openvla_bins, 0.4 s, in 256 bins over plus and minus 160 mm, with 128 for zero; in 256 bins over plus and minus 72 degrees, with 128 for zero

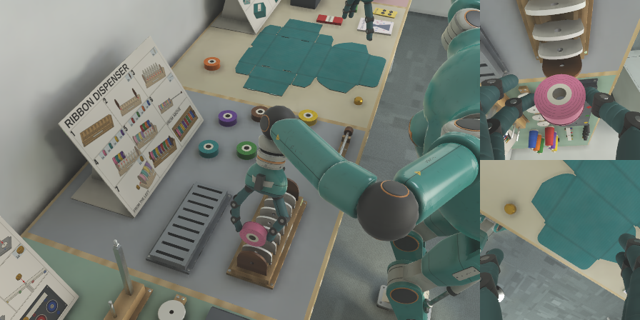R 372 -426 1571, 1 73 68, -29 -65 70, 126, tips 0 -75 146, 12 74 147, -12 74 147. L 35 146 1065, -18 93 32, 86 30 -40, 62, tips 0 35 146, 12 -54 146, -12 -33 147. Base. Camera 1750, -1 -73 -68

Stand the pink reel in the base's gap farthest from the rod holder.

128 128 128 128 128 128 255 128 128 128 128 128 128 128 128 128 129 130 128 126 129 129 95 128 128 128 128 128 128 128 128 128 128 128 128
